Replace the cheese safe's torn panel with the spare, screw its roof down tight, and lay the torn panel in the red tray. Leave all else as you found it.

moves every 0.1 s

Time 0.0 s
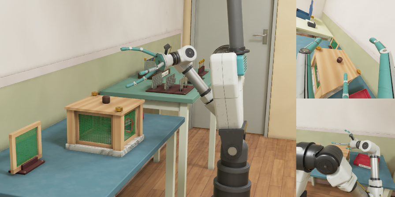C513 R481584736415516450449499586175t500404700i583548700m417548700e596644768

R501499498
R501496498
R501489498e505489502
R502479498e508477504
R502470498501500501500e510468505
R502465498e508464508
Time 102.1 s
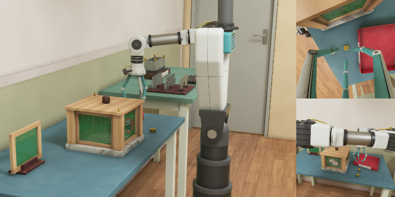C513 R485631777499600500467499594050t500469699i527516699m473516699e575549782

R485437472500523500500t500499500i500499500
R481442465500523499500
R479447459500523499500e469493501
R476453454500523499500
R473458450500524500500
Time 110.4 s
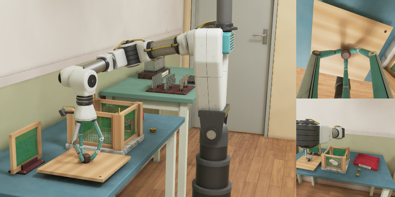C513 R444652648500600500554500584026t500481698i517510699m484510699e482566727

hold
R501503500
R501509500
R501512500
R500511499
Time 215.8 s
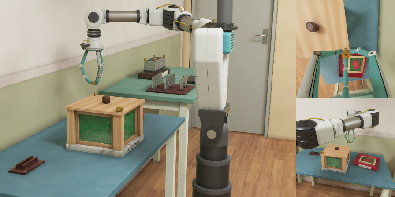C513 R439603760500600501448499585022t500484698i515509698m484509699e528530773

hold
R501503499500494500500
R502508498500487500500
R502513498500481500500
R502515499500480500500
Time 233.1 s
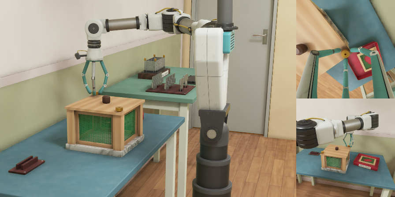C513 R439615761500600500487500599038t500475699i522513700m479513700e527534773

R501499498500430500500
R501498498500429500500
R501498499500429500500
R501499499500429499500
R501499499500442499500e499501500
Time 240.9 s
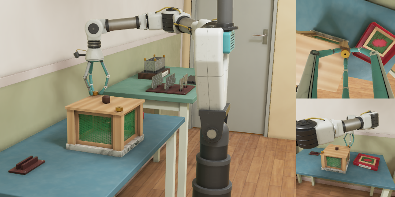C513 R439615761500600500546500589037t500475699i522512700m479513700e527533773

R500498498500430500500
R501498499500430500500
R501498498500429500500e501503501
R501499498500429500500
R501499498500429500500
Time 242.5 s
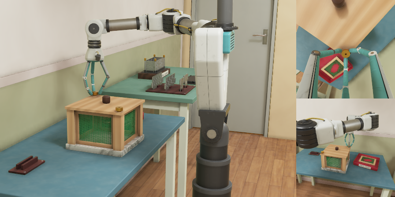C513 R439615761500600500402500521029t500479699i518510700m483510700e527534773

R501499498500506500500t500504500i495497500m505497500
R500499498500512500500t500504500i499500499
R501499498500522500500t500500501i498499499m501499499
R501499499500538500500t500507498i489494496m510494496
R500499498500552500500t500514495i480489493m518489493
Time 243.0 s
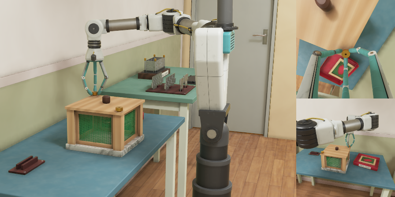C513 R439615760500600500413500550025t500481700i517508699m485509699e527534773

R500498499500562500500t500517493i477489491m521487491
R501498499501566500500t500512495i481492493m517490493e500498500
R501498499501568500500t500512496m517489493
R501498499500569500500i481493494
R501498499500569501500i481494494
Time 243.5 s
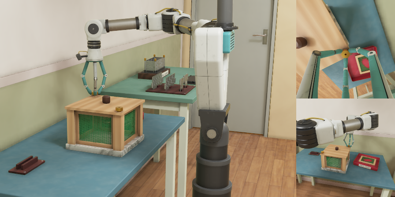C513 R439615760500600500491500600023t500481698i516507699m485509699e527534773

R501498499500569501500
R501498499500568500500
R501498499500568500500
R501498499500568500500
R501498499500569500500
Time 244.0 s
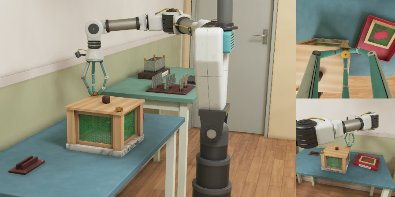C513 R439615760500600500579500562023t500481698i516508699m485508699e527534773

R501498499500569500500
R501498499500569500500
R501498499501568500500
R501498498501568500500t500513496i480493493m519489493
R501498498500568500500t500514496
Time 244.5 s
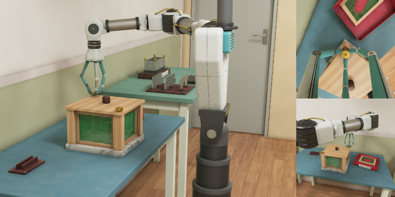C513 R439615760500600500595500468023t500482698i515508699m484509699e527534773

R501498499500569501500i480493493m520488492
R501498499500569501500i479493493
R501498498500569500500m521487492
R501498498500568500500
R500498498500568500500
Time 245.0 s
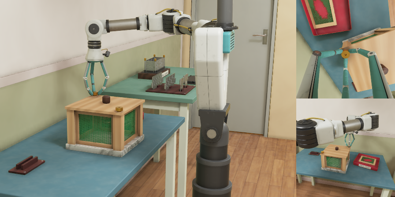C513 R439615760500600500525500403023t500482698i515509699m484509699e528534774

R500498498500568500500
R500498498500569500500
R500498499500569500500t500515495i477491491m523487490
R500498499500569500500t500517494i475490490m525486489
R500498499500568500500i474490490m525485489
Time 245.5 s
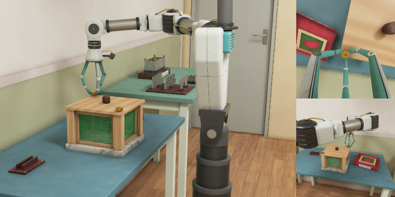C513 R439616760500600500432500427023t500482698i516508699m485509699e527535774

R500498499500565500500
R500498499501546500500
R500498499501525500500
hold
hold
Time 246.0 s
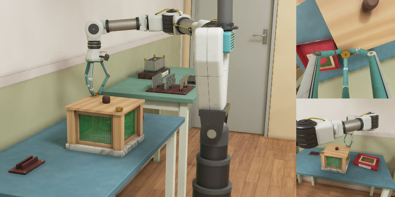C513 R439616760500600500405500469023t500482698i515508699m485509699e527535773

hold
R500498499500500500500
Rt500509498i486495496m513492496
R500498499500498500500t500501500i500500501m501500500
R501498499500497500500t500499500i501501500m499500500
R501498499500495500500t500499500i501501500m499501500
R501499499500484500500t500499499i501501499m498501499
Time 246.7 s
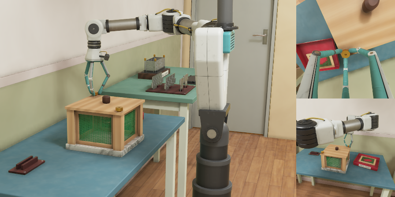C513 R439615760500600500406500467027t500480699i518509700m483510700e527535773

R501499499500463500500t500498500i502501500m498501500
R501499499500445500500t500496500i503502500m497502500
R501498499500434500500t500497500i503502500m497502500
R501498499500431500500t500498500
R501498498500430500500e500500500
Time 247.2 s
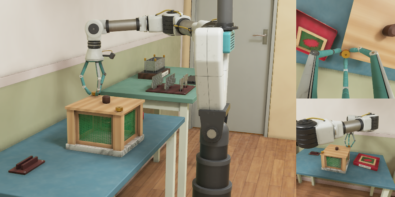C513 R439615760500600500452500412035t500476699i521512700m479512699e527536774

R501499498500430500500t500499501i501501500
R500499498501429500500m499500500
R500498498500429501500
R501498499500429500500
R501499499500429500500
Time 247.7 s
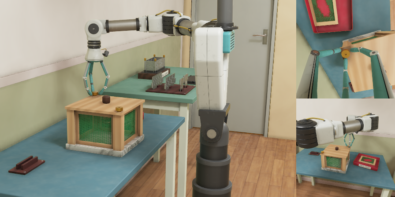C513 R439615760500600500550500413037t500475700i522512700m478512699e527536774

R501499499500429500500
R501499498500429500500e500500500
R501498499500430500500
R501498499500430500500
R501498499500429500500
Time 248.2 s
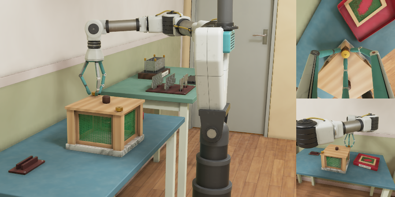C513 R439615760500600500600500498037t500475700i522512700m478512699e527537774

R501499498500429500500
R501499498500429501500
R501498498500429501500
R501498499500429500500e499502500
R501498499500429500500
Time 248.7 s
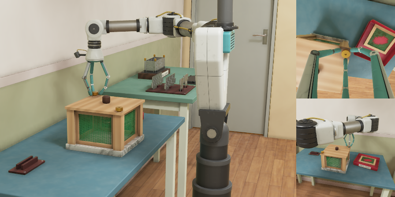C513 R439615760500600500553500585037t500475700i522512700m478512699e528538774

R500499499500430500500
R500499499500430500500
R501499499500429500500e500501500
R501498499500429500500
R501498498500429500500
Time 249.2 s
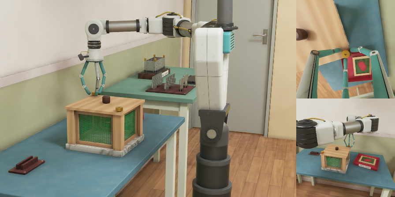C513 R439615760500600500455500589037t500475700i522512700m478512699e527538774

R501499498500429500500
R501499499500429500500
R501498499500442500500
R501498499500464500500e501498500
hold
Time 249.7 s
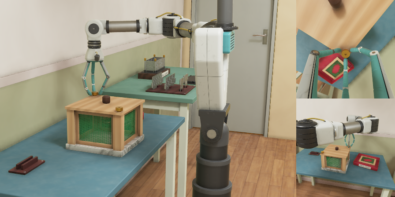C513 R439615760500600500402500522037t500475700i522512700m478512699e528539774

hold
hold
hold
Rt500503500i497499500m502499500
R501498498501502500500t500505500i495498500m504498500
R501498498501503500500t500505500i495497500
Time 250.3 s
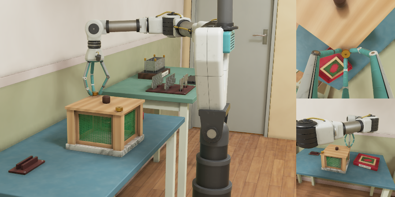C513 R439615760500600500402500518031t500479700i518511700m481511699e527538774

R501499498500506500500t500505500i496497500m504498500
R500499499500512500500t500505500i496497500m504498500
R500499499500522500500t500501500i499500500
R500499499500537500500t500506498i492496497m506496498
R501499499500552500500t500517494i478489491m518489493
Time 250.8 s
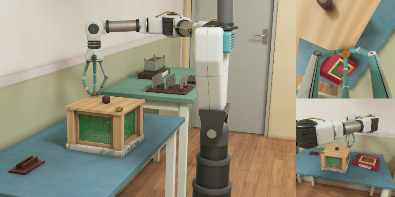C513 R439615760500600500412500547025t500481700i516509700m484509699e527538774

R501499499500562501500t500525490i469483486m528484487
R501498499501566501500
R500498499501568500500
R500498499500568500500t500525490i467481484m529484486e498497499
R500498499500568500500t500526490i466480483m531483485
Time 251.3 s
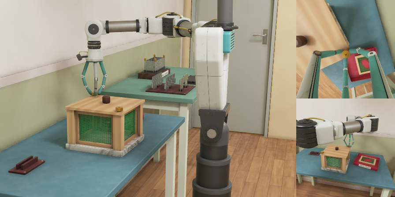C513 R439616760500600500488500599022t500483698i515509699m485508698e527539774

R500498500500568501500i466479483
R500498500500568501500
R500498500500568501500
R501498500500568500500
R501498500500566500500e500497500
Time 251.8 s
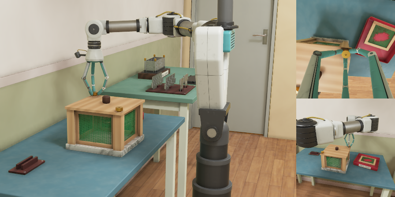C513 R439616760500600500576500565022t500483698i515509699m485508698e528538774

R501498500500553500500
R501497500501539500500m532484485
R501497500500529500500
R501498500500525500500
R502498500500523500500
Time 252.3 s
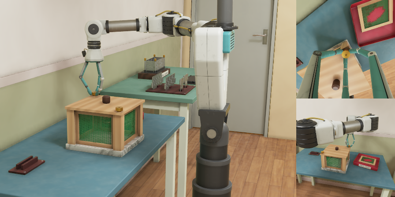C513 R439616760500600500599500517022t500483698i515509699m485508698e527537774

R502498499500522500500
R502498499500522500500
R502497499500522500500i467478483m532485485
R502497499500523500500
R502498499500523500500
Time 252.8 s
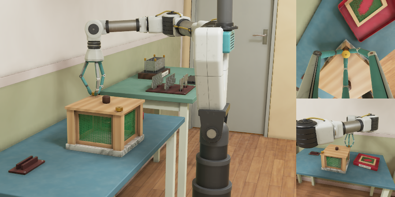C513 R439616760500600500599500484022t500483698i516509699m485509698e527537774

R502498500500523500500
R502497500500524500500
R502497499500537500500
R502498499500551500500
R502498499500561500500e500497500
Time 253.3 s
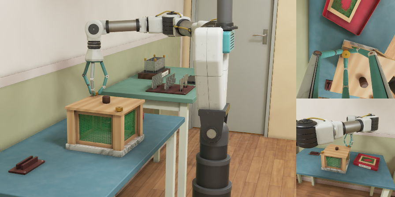C513 R439616760500600500578500437022t500483698i516509699m485509698e528537774

R502497499500563500500
R502497499500554500500
R502497499500541500500
R502497498500532500500
R502498498500526500500
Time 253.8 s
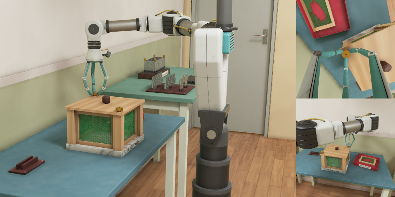C513 R439616761500600500521500402022t500483698i517508699m486510698e528536774

R502498498500520500500
R502497498500515500500t500525490i465481483m530482485
R502497498500511500500
R502497498500509500500
R502497498500508500500
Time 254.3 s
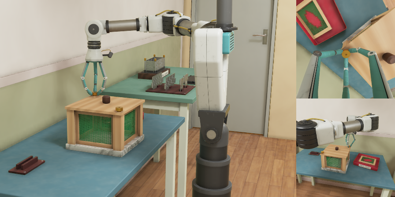C513 R439616761500600500501500400022t500484698i517508699m486510698e528536774

R502497498500508500500
R502497498500508500500t501525491i464482483m529481486
R502497498500508500500
R502497498500509500500
R502497498500509500500
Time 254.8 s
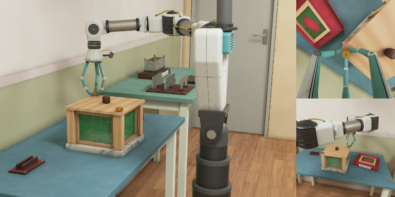C513 R439616761500600500489500401022t500484698i517508699m486510698e528536774

R502497498501508500500
R502497497501508500500
R502497497500508500500
R502497498500509500500
R502497498500509500500t501525491i463483483m529480486
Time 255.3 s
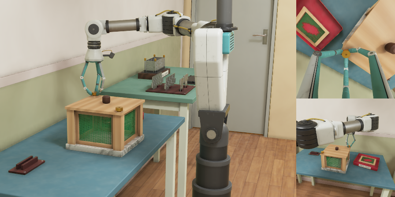C513 R439616761500600500477500403022t500484698i517508699m486510698e527536774

R502497497500508500500
R502498497500508500500
R502498497500508500500
R502497497500509500500
R501498498500500500500
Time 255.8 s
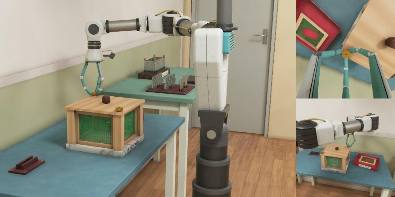C513 R439616761500600500465500406022t500483698i517508699m486510698e527536774

Rt501525491i463484483m528479486
hold
Rt501524491
Rt501524491
Rt501525491
R501498498500507500500t501525491
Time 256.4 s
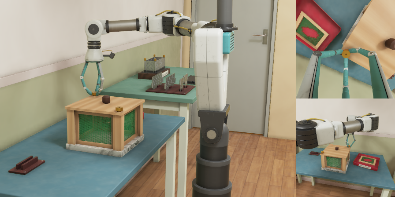C513 R439616761500600500469500405022t500483698i516509699m486509698e527536774

R501498498500518500500t501525491
R501498498500521500500t501525491
Rt501525491i462485483m528479486
Rt501525491i461486482m527478486
Rt502525491
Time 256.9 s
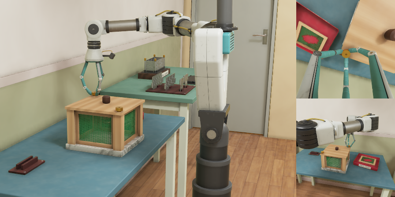C513 R439616761500600500451500413022t500483698i517508699m487510698e527536774

Rt502525491m526477486
Rt502524491
Rt501517494i472489489m519484491
Rt500505499i491497498m506495498
R501497498t500499500i501500500m499500500
R502496498t500499500i501501500m499501500
R502495498t500499500i501501500m498501500
R501491498t500499500i501502500
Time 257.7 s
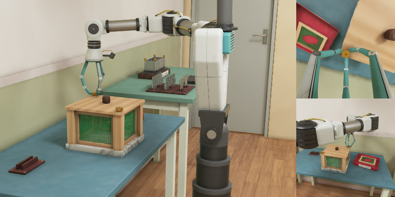C513 R439615761500600500451500413028t500480699i519509700m484512699e527536774

R501486499501501501500t500494500i505504500m495502500
R501478498502501502500t500486500i509507500m489505500
R503472498503500504500t500484500i511508500m486506501
R506470496505500509500t500490501
R509470495508500514500t500497500
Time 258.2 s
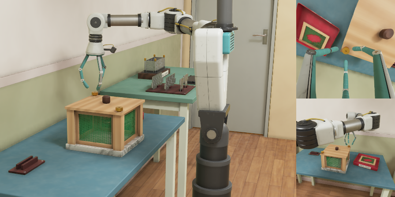C513 R439607760495600503450500413057t500464699i530517700m471517700e531533775

R514471491510500518500m498501500
R519470488511500519500
R525471484511500519500
R529473482510500518500
R532475480509500517500e548501509
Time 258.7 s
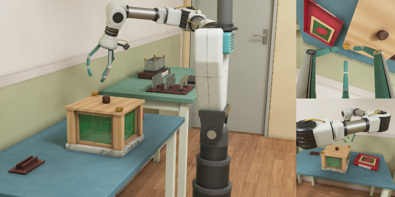C513 R445595757469593518450501413060t500464699i531518700m469518700e549532780

R533478480508500515500
R531482481507500513500
R526485484506500510500
R521488487505500508500
R515490490504500506500
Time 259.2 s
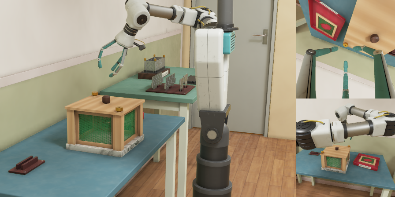C513 R456587751452584528450500413060t500464699i531518700m469518700e562533781

R509494494502500503500
R504497496
hold
R501499498
hold
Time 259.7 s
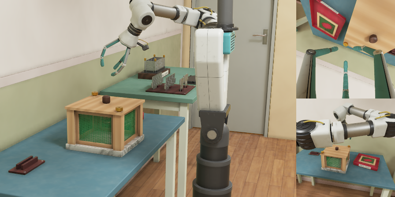C513 R458586749450582529450500413060t500464699i531518700m469518700e564533782

hold
hold
hold
hold
hold
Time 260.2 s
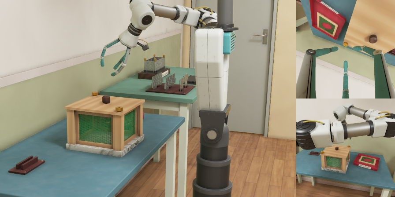C513 R458586749450582529450500413060t500464699i531518700m469518700e564533782

hold
hold
hold
hold
hold
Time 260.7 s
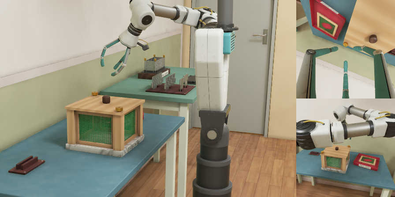C513 R458586749450582529450500413060t500464699i531518700m469518700e564533782

done
